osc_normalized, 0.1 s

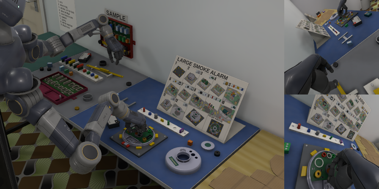R 518 -100 33, 4 1 -100, 100 2 4, 0, tips 17 39 107, 19 52 108, 6 43 74, -10 41 66, -22 39 60. L 527 457 115, 0 0 -100, -49 87 0, 12, tips 15 -28 124, 15 -65 125, 7 -44 74, -10 -40 66, -21 -39 59. Base. Camera 209 -1402 1070, 21 82 -53, 97 -25 -1

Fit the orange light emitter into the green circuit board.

[0.000, 0.000, -0.019, 0.000, 0.000, 0.000, 1.00, 0.000, -0.009, -0.005, 0.000, 0.000, 0.000, 0.000, 0.000, 0.000, 0.000, 0.000, 0.000, 0.000, 0.000, 0.000, 0.000, 0.000, 0.000, 0.000, 0.000, 0.000, 0.76, 0.000, 0.000, 0.000, 0.000, 0.000, 0.000, 0.000, 0.000, 0.000, 0.000, 0.000, 0.000, 0.000, 0.000, 0.000, 0.000, 0.000, 0.000]
